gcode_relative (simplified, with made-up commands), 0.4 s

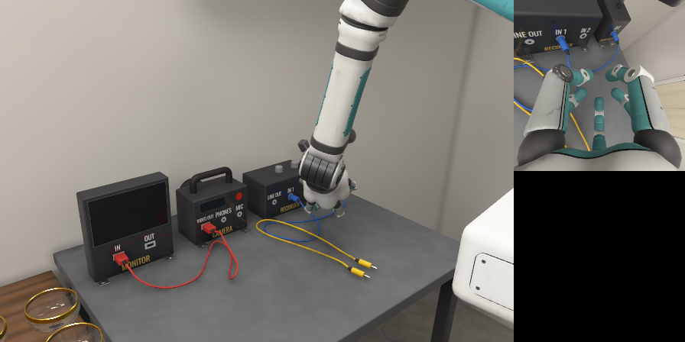R 627 -225 100, 42 -69 -59, -91 -33 -26, 42, tips 0 -29 147, 27 -9 146, 17 24 147, -17 24 147, -28 -9 147. Base. Camera 34 603 573, 66 -65 -38, -70 -71 1

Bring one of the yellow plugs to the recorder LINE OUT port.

G91 G1 X-25.5 Y11.4 Z-1.1 A1.9 B0.9 C-21.2 S42.4
